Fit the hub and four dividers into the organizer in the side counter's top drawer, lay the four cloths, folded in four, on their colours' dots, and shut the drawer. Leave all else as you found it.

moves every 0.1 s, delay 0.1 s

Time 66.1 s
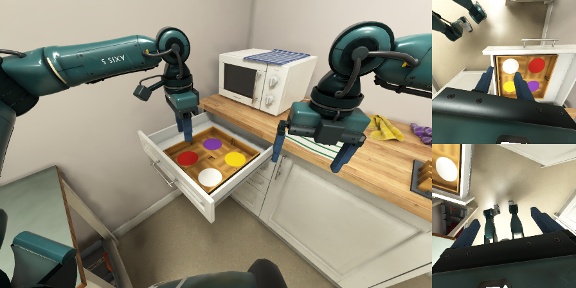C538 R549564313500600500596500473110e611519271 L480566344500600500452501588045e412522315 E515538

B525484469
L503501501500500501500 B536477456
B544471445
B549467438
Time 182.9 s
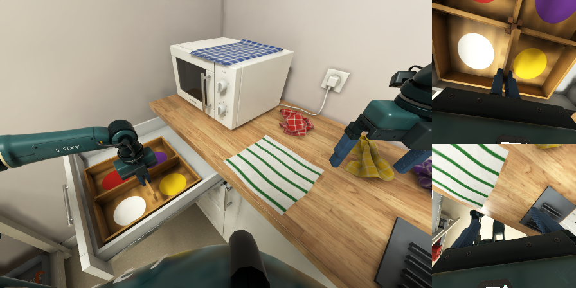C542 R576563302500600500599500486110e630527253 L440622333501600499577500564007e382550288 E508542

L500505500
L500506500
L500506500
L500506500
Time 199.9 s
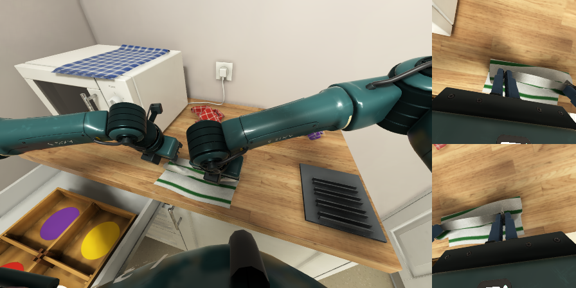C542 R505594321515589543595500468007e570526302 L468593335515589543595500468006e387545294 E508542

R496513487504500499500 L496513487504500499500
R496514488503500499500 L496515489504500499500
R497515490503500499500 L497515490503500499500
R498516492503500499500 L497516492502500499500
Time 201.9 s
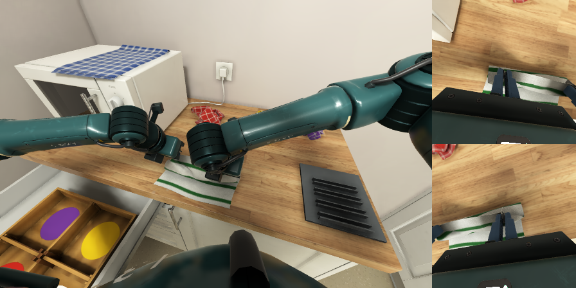C542 R507592326517587547594500467007e570524301 L470592340516587547595500468006e387545294 E508542

R506493519499500501500 L507494520499500501500
R506494520498500501500 L507494520
R507495520 L506495520499500500500
R506495519 L505495518
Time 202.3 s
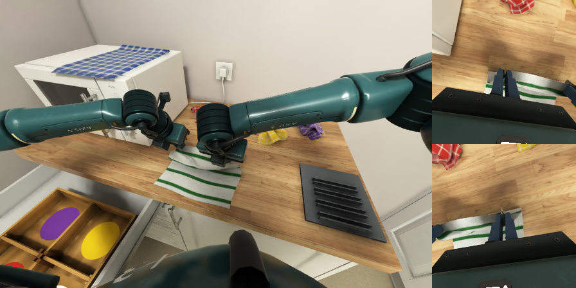C542 R510589334516588545594500467007e573523301 L473589348515587546595500468006e392544299 E508542

R504494514 L504494514
R501492503504500499500 L501491503504500499500
R498490491508500497500 L498490491508500498500
R496491487508500497500 L496491487508500497500
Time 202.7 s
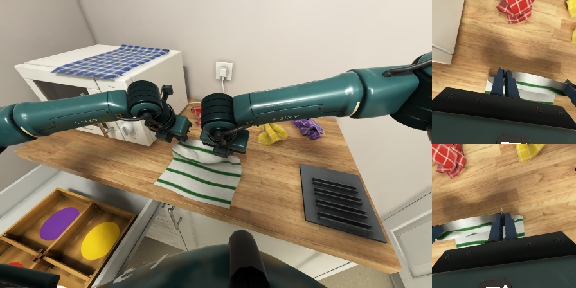C542 R511586337518585550594500467007e573521300 L474585350517585550595500468006e392543300 E508542

R496494490506500498500 L496494491506500498500
L498497496503500499500
R500500499
hold
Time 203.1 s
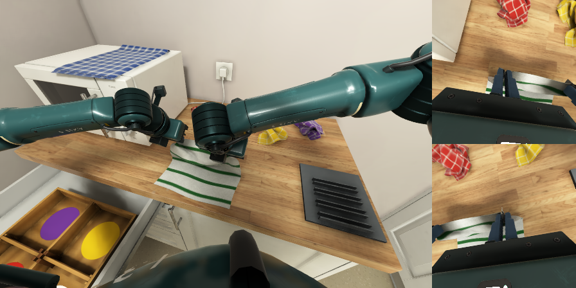C542 R510584334519582554594500467007e572520300 L473584348519582555595500468006e390544297 E508542

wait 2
R500500501 L501500501 B499500500
R501500503 L501500503 B497501500
R502500505 L502500505 B495501500
R503499506 L503500507 B493502500
R504499508 L504500509 B491502500
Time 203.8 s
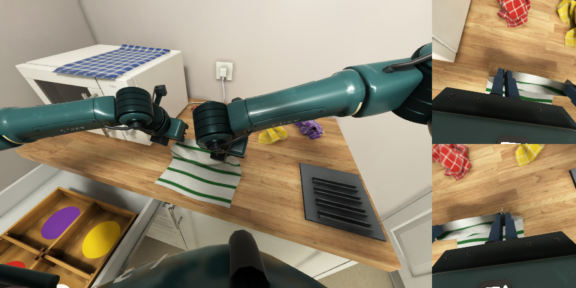C542 R511584336519582554594500467007e572520299 L473584350519582554595500468006e391544298 E508542

R504500511 L504500510 B489503500
R504500512 L504500512 B488503500
R505500513 L505500513 B486503500
R506500514 L506500514 B485503500
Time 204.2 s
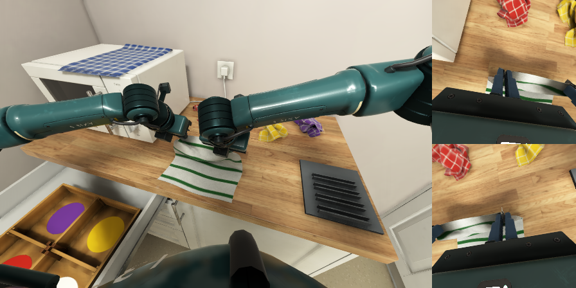C542 R512584340519582554594500467007e573520300 L475584354519582554595500468006e393544300 E508542

R506500514 L506499514 B485504500
R506500515 L506499515 B485504500
R506500515 L505500516 B484504500
R506500514 L506500514 B485504500
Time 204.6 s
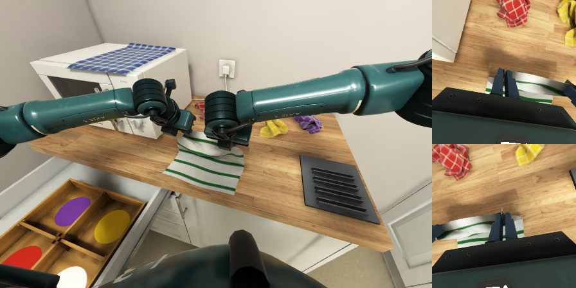C542 R515584347519582554594500467007e575521299 L478584361519582554595500468006e397544303 E508542

R505499513 L505500513 B486503500
R505500513 L505500513 B487503500
R505500512 L504500512 B488503500
R504500510 L504500509 B489503500
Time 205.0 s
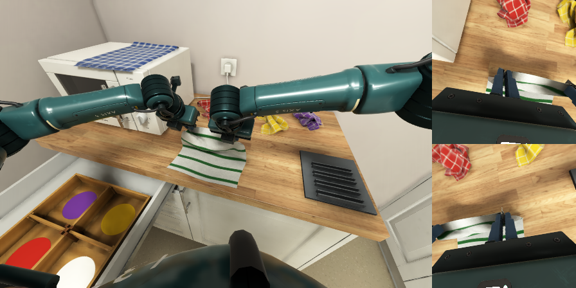C542 R517584352519582554594500467007e576522300 L480584366519582554595500468006e400544306 E508542

R502500508 L503500508 B491502500
R502501506 L502500506 B494501500
R502500504 L502500504 B496501500
R501500502
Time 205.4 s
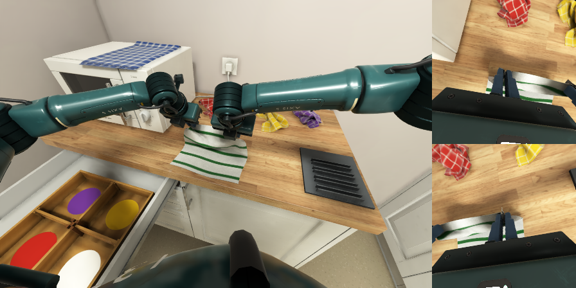C542 R519584355519582554594500467007e576523300 L481584369519582555595500468006e402544307 E508542

L500500501
hold
hold
R500500500
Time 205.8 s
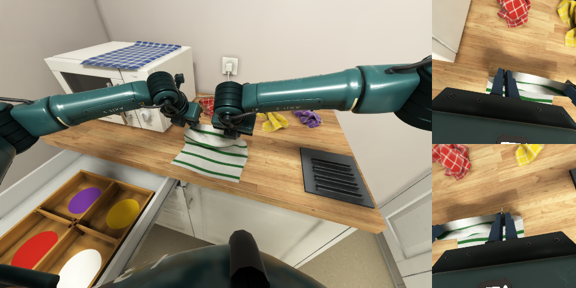C542 R519584356519582554594500467007e576523300 L481584370519582555595500468006e403544308 E508542

hold
hold
R499503497501500500500 L499503497501500500500
R498506494503500499500 L498506494503500499500
R497509491504500498500 L497509491504500498500
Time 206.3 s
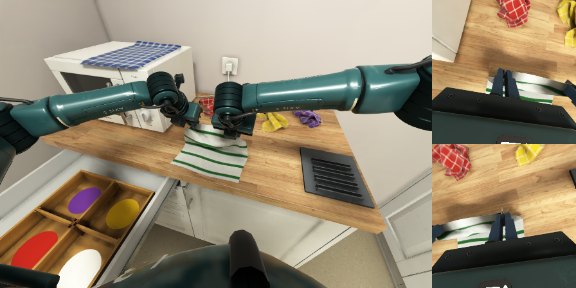C542 R519585355519581555594500467007e576523300 L481584369519581555595500468006e402545307 E508542

R496511489505500498500 L496511489505500498500
R496512488505500498500 L496512488505500498500
R496512488505500499500 L496512487505500498500
R496513488505500498500 L496512487505500498500
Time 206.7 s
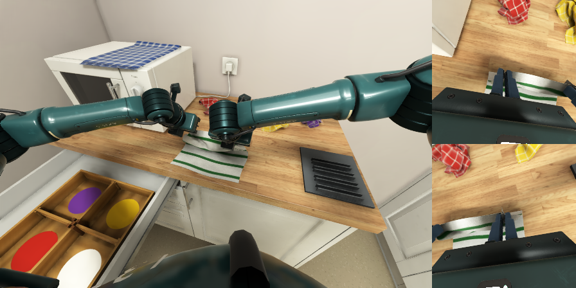C542 R517589351521577560594500467007e574524300 L480588365521577560595500468006e398548304 E508542

R496513488505500498500 L496512487505500499500
R496512488506500498500 L496512488505500499500
R496512488506500499500 L496513488505500498500
R496512488505500498500 L496512487506500498500
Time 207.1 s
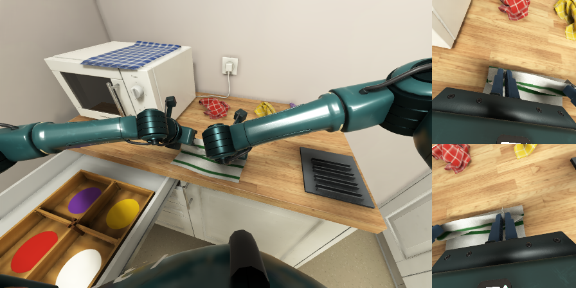C542 R515595345523570567595500467007e570527302 L478594359523571567595500468006e393552299 E508542

R496512488505500498500 L496512487506500498500
R496512488505500498500 L496512488505501498500
R496512488505500498500 L496512488505500498500
R497510491504500499500 L497509490504500499500
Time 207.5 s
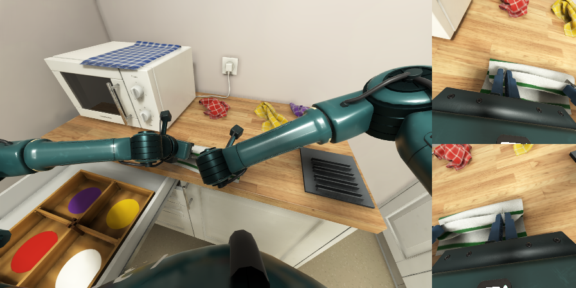C542 R513600340525565572595500467007e565530303 L476600354525565572595500467006e389556294 E508542

R498507494503500499500 L497506493503500499500
L499503497
R500500499
hold
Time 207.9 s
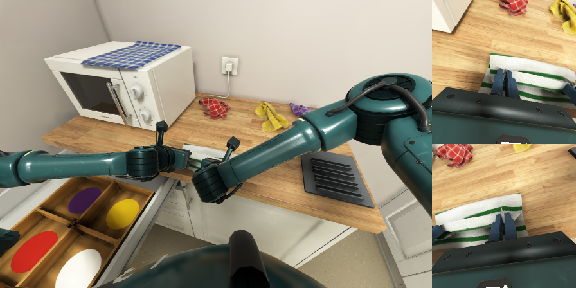C542 R512603338526562574595500468007e563532303 L475602351526562575595500468006e388557293 E508542

R500500500 L500500500
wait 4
R499500496 L498500497
R497500492500500500523 L497500493500500500524
R495499488 L495499488
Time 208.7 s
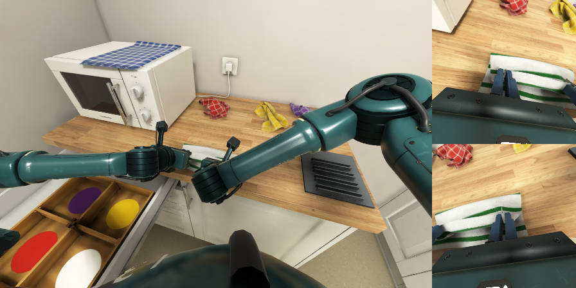C542 R512603337526562574595500467007e563532303 L474602350526562574595500468007e387557292 E508542

R494498486 L494498485
R494496484498500501500 L494496484498500501500
R495494485496500501500 L494494486496500502500
R502488491491500503500 L493489495491500503500
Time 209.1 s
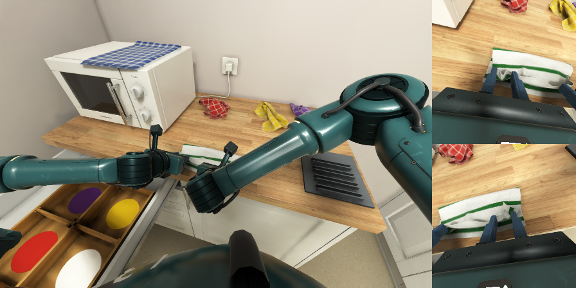C542 R510602332525563574595500468030e561532303 L472601345525563574595500468030e385557289 E508542

R508484497486500504500 L492484504486499505500
R511483500484500505500 L492483508484500506500
R511485500484500506500 L493485507484500506500
R510485500484500506500 L491486507484500505500
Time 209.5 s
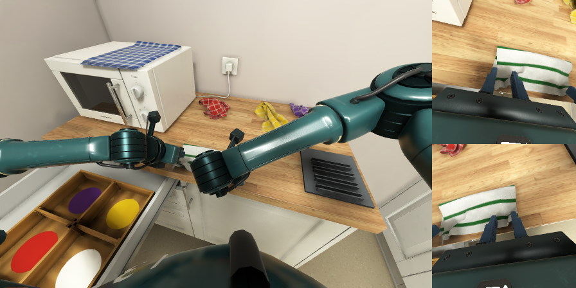C542 R513595329521578560595500468030e573526301 L469594345520578560595501467030e385549292 E508542

R510485500484500505500 L492486507483500505500
R511486500484500505500 L492487507483500505500
R511486500484500505500 L492486507484499506500
R511486500484501505500 L492486507484499506500
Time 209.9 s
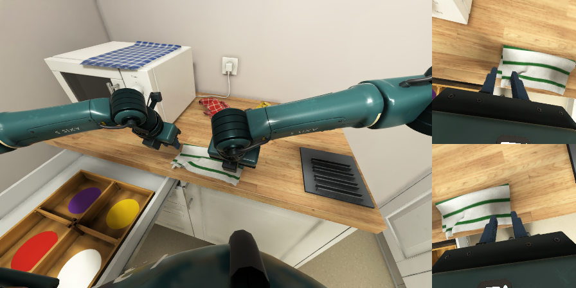C542 R517589329514591540595500468030e584525298 L465588348514591539595500467030e389543297 E508542

R510486499484501505500 L492486507484500506500e514487515
R510486499484500506500e508500496 L491487507484500505500e515487514
R511486500484500506500e513504495 L491486507484500505500
R511486500484500506500 L492486507484500506500
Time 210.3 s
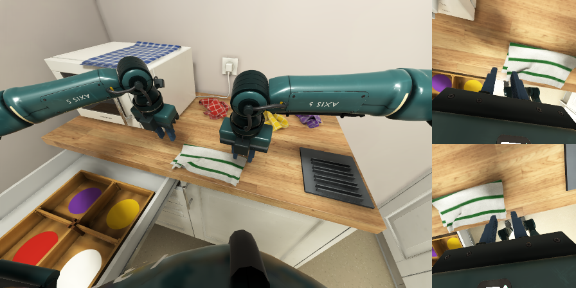C542 R521584329507598520595500467030e588525296 L462583351507598520595500467030e394540301 E508542

R510487499485500505500 L493487506485500506500
R506491499491500503500 L495493503491499504500
L498497501
L499500500500500500500
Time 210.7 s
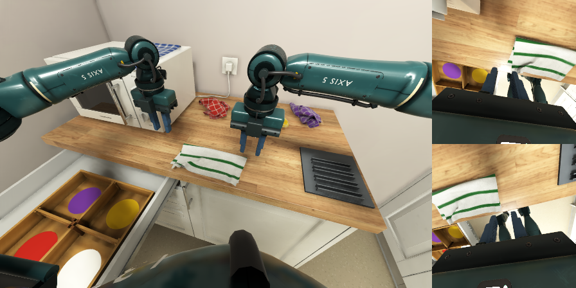C542 R525578328500600500595500467030e592526295 L459578353500600500595500468030e401536306 E508542

R499501500500500500500
hold
R502500500 L502501500
R510498496 L510502498
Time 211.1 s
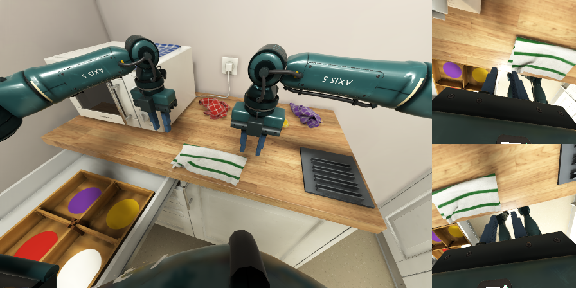C542 R525578328500600500595500467030e592526295 L459578353500600500595500467030e401536307 E508542

R519496491500500499504 L521505495500501500504
R530495485 L533508492500502500500
R537494482500500500506 L540510490500502500506
R540493481 L544511490500502500500
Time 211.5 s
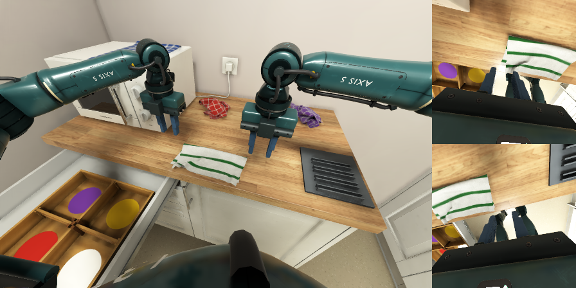C542 R534577324500600500595500468037e603526288 L470580350500600500594500466037e408537311 E508542

R541492480500500500503 L545512489500503500500
R540492481 L544513490
R540493480499500500503e530498467 L543515491500502499500
R540494478e528499465 L543517492500502499500
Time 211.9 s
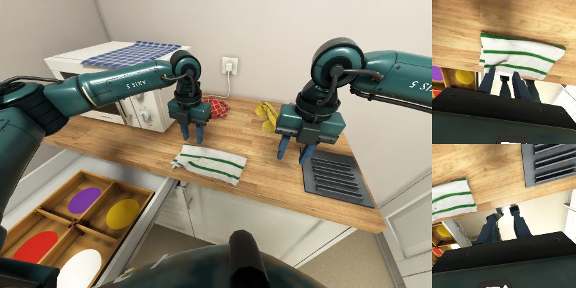C542 R549574317500600501595501467040e614527279 L486585346500600500593500463037e418539315 E508542

R539495476500500500503 L542519492500502500500
R537496475 L542519492
R537496474499500499503 L542519492500502500500
R537496474499500499500 L538522493
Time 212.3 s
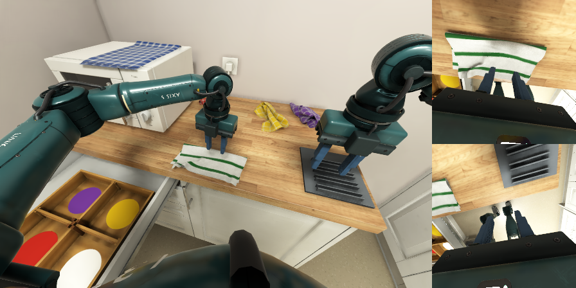C542 R566572307499600501595501468046e626528262 L504592343499600500592500461037e433542319 E508542

R535496475 L532525494501501499500
R529497479 L522525494
R520498485 L511520496
R509499493 L503512499
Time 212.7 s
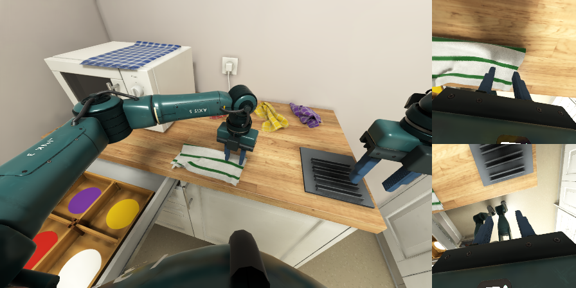C542 R580570296500600500595500468048e633532246 L518602340500600500591500460037e445547320 E508542

hold
hold
hold
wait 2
L500499500
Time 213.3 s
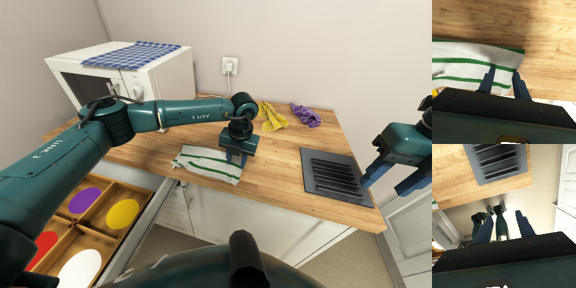C542 R582570294500600500595500468048e634532243 L519605340500600500591500460037e445549320 E508542

hold
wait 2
L500502500
L499505499
L499508499
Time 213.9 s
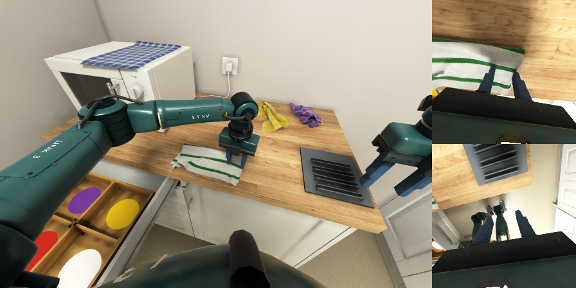C542 R582570294500600500595500468048e634532243 L519606340500600500591500460037e445549320 E508542

L498508499
L498507499
L499506499
L500505500
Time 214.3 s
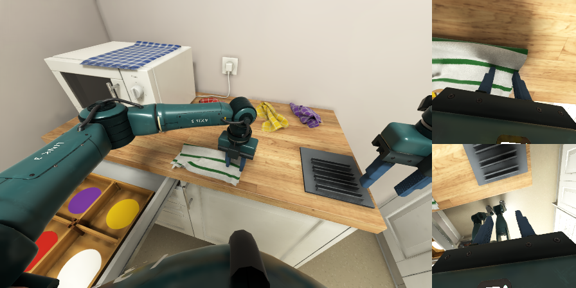C542 R582570294500600500595500468048e634532243 L518609339500600500591500460037e445550320 E508542

L500505500
hold
hold
L499504500500500501496
hold
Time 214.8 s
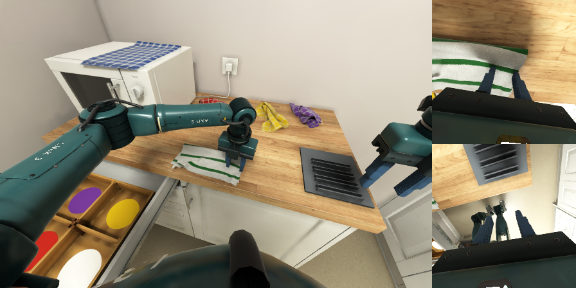C542 R582570294500600500595500468048e634532243 L518609339501600500591500460035e445551320 E508542

hold
L499504500
L499504500500500501495
hold
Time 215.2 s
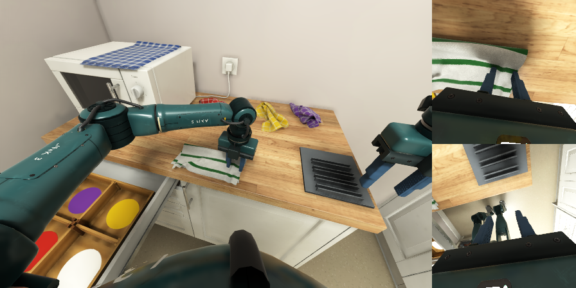C542 R582570294500600500595500468048e634532243 L518609339501600500591500459028e445550320 E508542

hold
hold
L499504500500500501494
hold
hold
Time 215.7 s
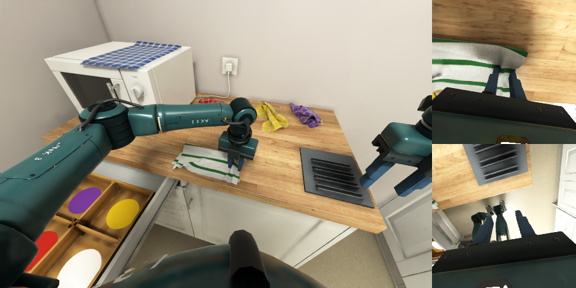C542 R582570294500600500595500468048e634532243 L518609339500600500591500459023e445550320 E508542

hold
L499504501500500500495
hold
hold
hold
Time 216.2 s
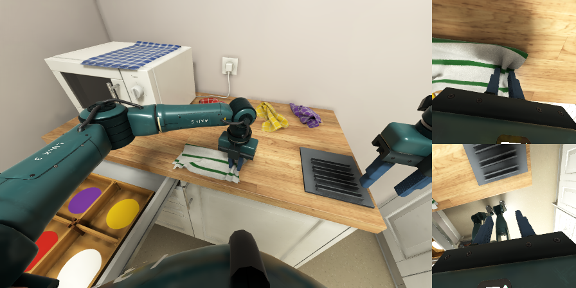C542 R582570294500600500595500468048e634532243 L518609339501600500591499459018e445551320 E508542

L498505500500500501494
hold
L498504501
hold
L499504500500500501494
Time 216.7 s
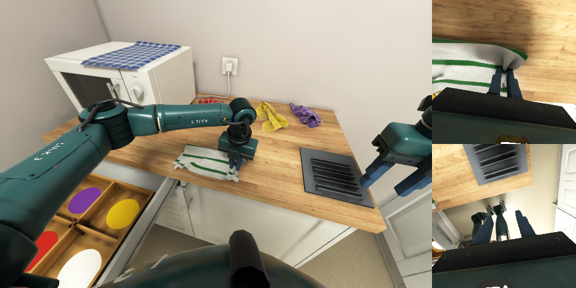C542 R582570294500600500595500468048e634532243 L518609339501600500591499459013e445551320 E508542

L499504500500500501494
hold
hold
hold
hold
hold
hold
hold
hold
hold
hold
hold
L499505500
hold
L499504500
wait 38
L496501502
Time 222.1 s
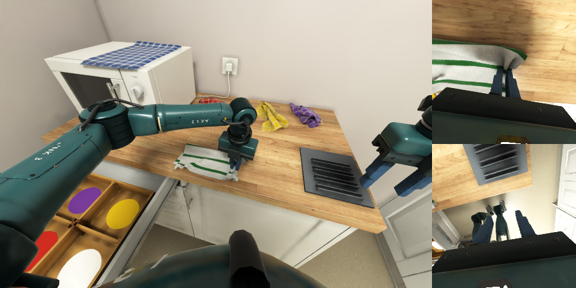C542 R582570294500600500595500468048e634532243 L518609339500600500591500459008e445550320 E508542

L493497503499500501500
L489492504499499500500
L488488504499499498500
L487487505498499496500
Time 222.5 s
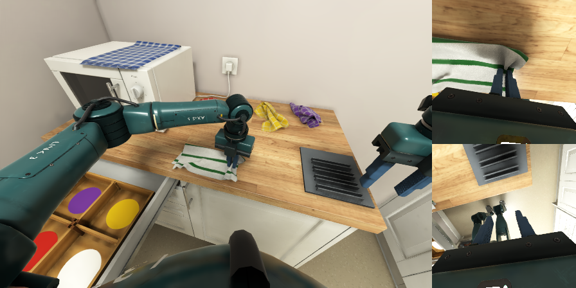C542 R582570294500600500595500468048e634532243 L514606341501600499592499460008e441549320 E508542

L487487505498499496500
L487487505498499496500
L487487505498500496500
L487487505498500496500
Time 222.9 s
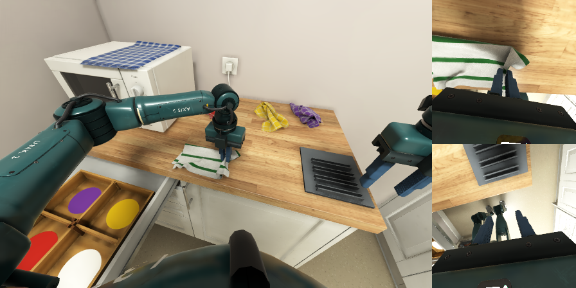C542 R582570294500600500595500468048e634532243 L509600343508600496592492461008e433548319 E508542

L487487505498499496500
L487487505498499496500
L487487505498499496500
L487487505498499496500
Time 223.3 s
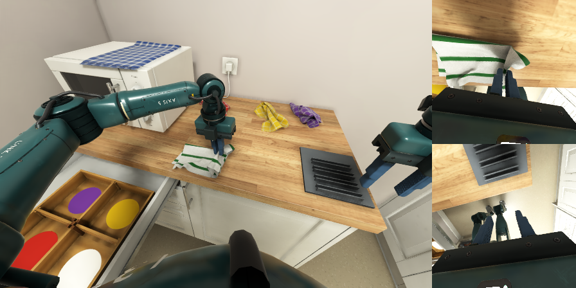C542 R582570294500600500595500468048e634532243 L504595345513599494591486462008e428547318 E508542

L487488505498499496500
L487491505498499494500
L487495504497500492500
L487501504496500490500
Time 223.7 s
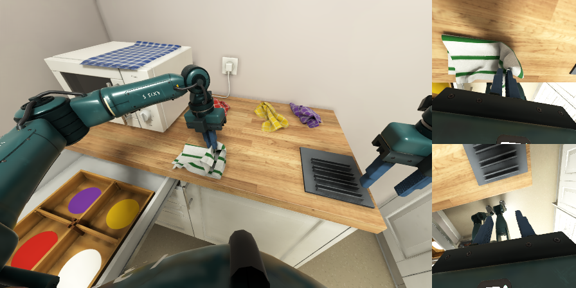C542 R582570294500600500595500468048e634532243 L498590347523597490590476464008e420547316 E508542

L488506504495500488500
L489510504495499488500
L489512504495499488500
L489513503496499488500
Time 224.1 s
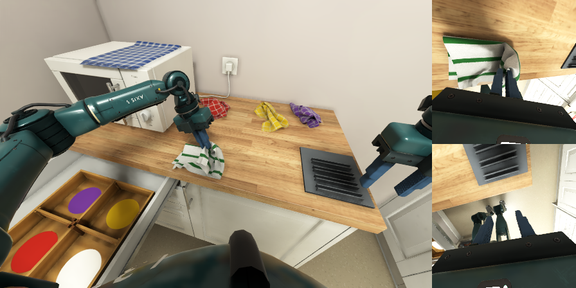C542 R582570294500600500595500468048e634532243 L493594349539591484584458467008e412553312 E508542

L489513503496499488500
L489512504496499488500
L489512504495499489500
L489512503495499489500
